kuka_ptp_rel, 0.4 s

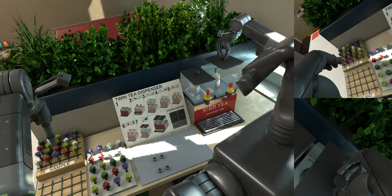R joints 103 57 -80 64 74 -80 15, 580 -484 1175, -7 -5 -100, 98 -18 -6, 22, tips 15 28 124, 24 66 125, 6 65 125, -10 43 56, -22 42 51. L joints 10 114 20 93 111 -80 12, 378 463 1313, 0 0 -100, -100 0 0, 96, tips 15 12 123, 21 -106 124, 4 -106 125, -13 -107 122, -28 -104 102. Torso joints 344. Base. Camera -143 393 1670, 74 -36 -56, -51 -85 -13

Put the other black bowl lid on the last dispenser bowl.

R: PTP_REL {A1 -2.92, A2 -0.88, A3 -0.17, A4 1.11, A5 -1.04, A6 2.46, A7 2.57}
R: GRIP(7.7)
